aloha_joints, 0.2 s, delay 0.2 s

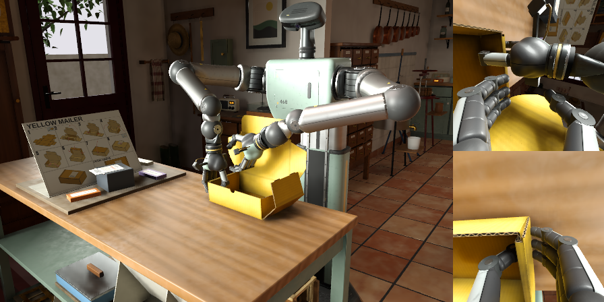R joints 102 29 -117 109 -62 4 -99, 481 -114 26, 0 8 -100, -6 -100 -8, 4, tips 0 -11 144, 23 11 146, 0 11 145, -23 11 146. L joints 86 43 -101 117 -22 17 -111, 436 -72 158, -11 -87 -47, -7 -47 88, 58, tips 0 36 145, 23 -40 147, 0 -40 147, -23 -38 147. Torso joints 724. Base. Camera 1420 765 510, -72 -64 -25, -66 75 -3
[1.494, 0.758, -1.769, 2.036, -0.380, 0.292, -1.945, 0.46, 0.000, 0.036, 0.145, 0.023, -0.040, 0.147, 0.000, -0.040, 0.147, -0.023, -0.038, 0.147, 1.772, 0.512, -2.048, 1.902, -1.080, 0.065, -1.722, 0.03, 0.000, -0.011, 0.144, 0.023, 0.011, 0.146, 0.000, 0.011, 0.145, -0.023, 0.011, 0.146, 0.724, 0.000, 0.000, 0.000]

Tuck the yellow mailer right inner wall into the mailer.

[1.566, 0.869, -1.763, 2.037, -0.470, 0.381, -1.950, 0.43, 0.000, 0.036, 0.145, 0.023, -0.036, 0.146, 0.000, -0.035, 0.147, -0.023, -0.036, 0.147, 1.770, 0.512, -2.049, 1.901, -1.078, 0.064, -1.725, 0.00, 0.000, 0.008, 0.134, 0.023, 0.001, 0.142, 0.000, 0.000, 0.141, -0.023, 0.002, 0.142, 0.724, 0.000, 0.000, 0.000]
